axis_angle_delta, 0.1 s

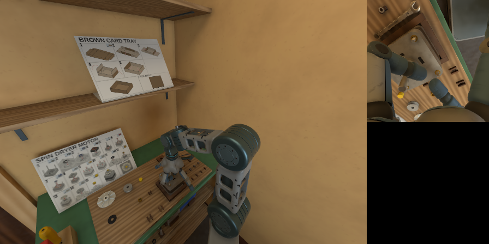R 459 9 130, 1 1 -100, -56 83 0, 11, tips 0 -15 128, 117 0 144, 0 15 128, -117 0 144. Base. Camera 24 129 732, 80 -33 -50, -38 -93 0

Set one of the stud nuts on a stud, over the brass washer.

position: 2.3 -4.2 -1.1; rotation: 0.41 -0.02 -0.91 2.5; gripper: 1.1; thumb: 0.0 0.0 0.0; index: 0.7 0.0 -0.6; middle: 0.0 0.0 0.0; ring: -0.6 0.0 -0.4
base: 0.0 0.0 0.0
